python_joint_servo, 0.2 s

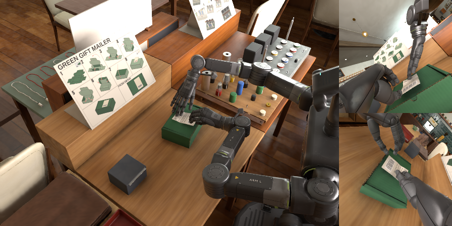R joints 94 32 -71 52 104 -82 -62, 643 -218 850, 0 -9 -100, 18 98 -9, 29, tips 55 104 74, 27 143 97, 9 154 101, -17 145 97, -40 123 85. L joints 88 7 -93 105 -5 -96 92, 564 -84 895, 71 -3 -71, -71 4 -71, 18, tips 16 -30 125, 20 -63 126, 4 -63 125, -12 -63 122, -27 -65 109. Torso joints 173. Base. Camera 327 819 1858, 27 -66 -70, -92 -38 0
right.servo_j([1.633, 0.552, -1.247, 0.900, 1.809, -1.433, -1.076])
right.gripper.move(0.029)
right.move_thumb(0.055, 0.104, 0.074)
right.move_index(0.027, 0.143, 0.097)
right.move_middle(0.009, 0.154, 0.101)
right.move_ring(-0.017, 0.145, 0.097)
right.move_little(-0.040, 0.123, 0.085)
left.servo_j([1.533, 0.122, -1.629, 1.839, -0.085, -1.675, 1.600])
left.gripper.move(0.018)
left.move_thumb(0.016, -0.030, 0.125)
left.move_index(0.020, -0.063, 0.126)
left.move_middle(0.004, -0.063, 0.125)
left.move_ring(-0.012, -0.063, 0.122)
left.move_little(-0.027, -0.065, 0.109)
torso.move(0.173)
base.move(0.000, 0.000, 0.000)

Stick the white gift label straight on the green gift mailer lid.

right.servo_j([1.638, 0.538, -1.270, 0.883, 1.782, -1.440, -1.061])
right.gripper.move(0.015)
right.move_middle(0.001, 0.141, 0.114)
right.move_ring(-0.017, 0.145, 0.098)
right.move_little(-0.040, 0.123, 0.086)
left.servo_j([1.598, 0.230, -1.437, 1.811, 0.395, -1.513, 1.368])
left.move_thumb(0.015, -0.030, 0.125)
